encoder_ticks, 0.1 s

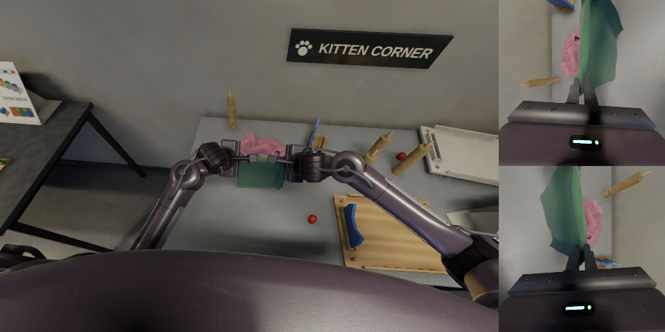R joints 28 40 -52 109 -40 -50 8, 514 -69 286, 55 25 -79, 82 0 57, 9. L joints -2 10 -17 110 -26 -65 -46, 514 79 285, 56 -24 -79, -82 0 -57, 8. Torso joints 942. Base. Camera 124 11 878, 52 5 -85, 10 -100 0
2369,2506,1454,3287,1599,1477,2137,9,2023,2166,1855,3303,1751,1312,1522,8,942,0,0,2048

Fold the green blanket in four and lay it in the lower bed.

2369,2507,1454,3287,1598,1477,2136,7,2023,2167,1852,3305,1755,1311,1524,6,942,0,-28,2048
